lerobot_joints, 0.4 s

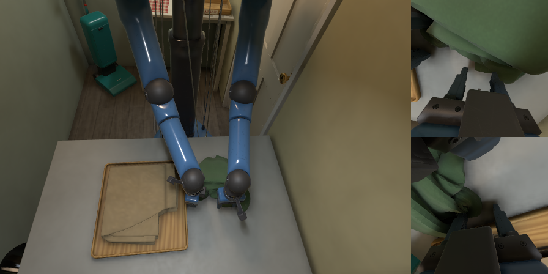R joints -19 38 37 7 -78 -57, 578 -13 17, -8 9 -99, 96 -26 -10, 57. L joints -11 37 43 0 -81 -169, 625 109 43, 0 0 -100, -1 100 0, 50. Torso joints 735. Base. Camera 898 -102 937, -55 15 -82, 12 99 10
{"right_j1.pos": -19.5, "right_j2.pos": 37.9, "right_j3.pos": 37.0, "right_j4.pos": 6.6, "right_j5.pos": -77.7, "right_j6.pos": -56.8, "right_grip.pos": 61, "left_j1.pos": -11.0, "left_j2.pos": 37.3, "left_j3.pos": 43.4, "left_j4.pos": 0.0, "left_j5.pos": -80.6, "left_j6.pos": -168.7, "left_grip.pos": 53, "t1.pos": 735.3, "forward.pos": 0.0, "left.pos": 0.0, "turn_left.pos": 0.0}

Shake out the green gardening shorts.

{"right_j1.pos": -19.3, "right_j2.pos": 38.6, "right_j3.pos": 34.7, "right_j4.pos": 7.0, "right_j5.pos": -76.3, "right_j6.pos": -57.4, "right_grip.pos": 54, "left_j1.pos": -11.0, "left_j2.pos": 37.6, "left_j3.pos": 42.8, "left_j4.pos": 0.0, "left_j5.pos": -80.4, "left_j6.pos": -168.7, "left_grip.pos": 53, "t1.pos": 734.9, "forward.pos": 0.1, "left.pos": 0.0, "turn_left.pos": 0.0}
